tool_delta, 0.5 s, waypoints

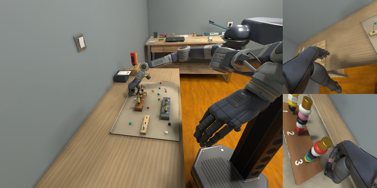R -101 597 897, 0 100 -1, -88 0 -47, 3, tips 18 33 106, 18 59 108, 6 43 71, -10 40 63, -22 40 57. L 189 314 260, 0 100 0, 99 0 15, 96, tips 15 12 123, 21 -106 124, 4 -106 125, -13 -107 122, -28 -104 102. Base. Camera 1402, -4 55 84, 100 8 0

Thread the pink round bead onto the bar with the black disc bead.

R500500483500500500497t500501499i501498500m500500499r500501499l501500498 L499499501500500500500 B500500500
